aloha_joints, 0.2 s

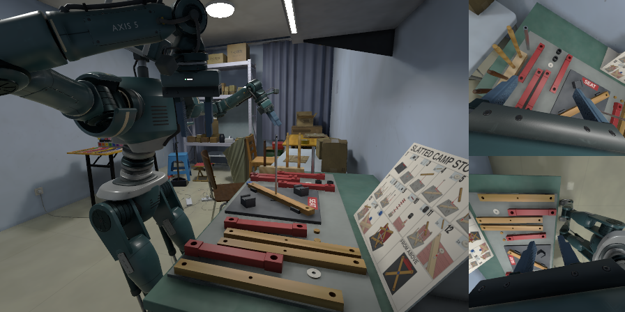R joints 115 68 -93 111 116 -100 -56, 377 -281 336, -6 18 -98, -97 -24 1, 43. L joints 62 83 -42 117 -106 86 48, 457 417 312, 52 11 -85, 27 -96 5, 110. Torso joints 424. Base. Camera 604 -720 375, -31 93 -19, 95 31 -3
[1.075, 1.448, -0.735, 2.043, -1.851, 1.492, 0.830, 1.00, 2.008, 1.189, -1.623, 1.939, 2.032, -1.747, -0.983, 0.39, 0.424, 0.000, 0.000, 0.000]

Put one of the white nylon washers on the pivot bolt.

[1.241, 1.365, -0.884, 2.048, -1.943, 1.504, 0.895, 1.00, 2.009, 1.188, -1.622, 1.938, 2.034, -1.749, -0.983, 0.39, 0.423, 0.000, 0.000, 0.000]
